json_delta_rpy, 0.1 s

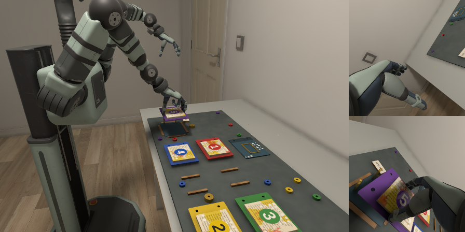R 433 11 118, 1 0 -100, 98 21 1, 75, tips 12 -6 105, 20 82 105, 5 82 105, -9 36 47. L 420 374 308, 0 0 -100, -100 0 0, 81, tips 13 10 103, 18 -89 104, 3 -89 105, -11 -90 102. Base. Camera 422 -880 469, 1 92 -39, 100 -2 -2

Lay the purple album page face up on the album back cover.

{"right": {"grip": 0.75}}
